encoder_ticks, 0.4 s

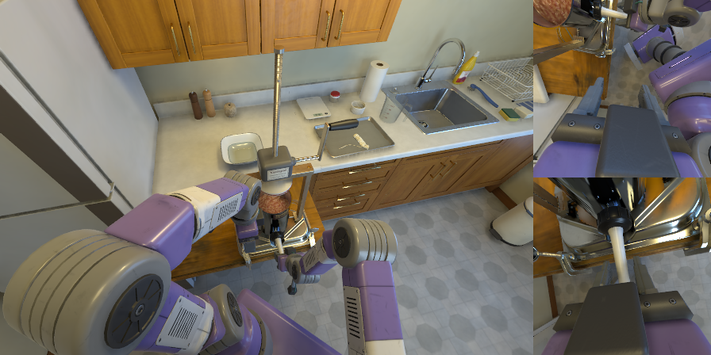R joints -35 75 -3 117 -3 -33 -7, 353 168 52, 31 49 -81, 68 -71 -17, 40. L joints 54 -21 43 141 -7 50 -53, 244 235 346, 0 -1 -100, -71 -71 1, 64. Torso joints 398. Camera 34 40 966, 53 33 -78, 53 -85 0
1649,2897,2011,3376,2016,1677,1969,40,2662,1812,2539,3655,1969,2621,1446,64,398

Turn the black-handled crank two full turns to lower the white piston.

1625,2804,2000,3464,2025,1676,1957,45,2661,1811,2537,3655,1970,2621,1445,64,398
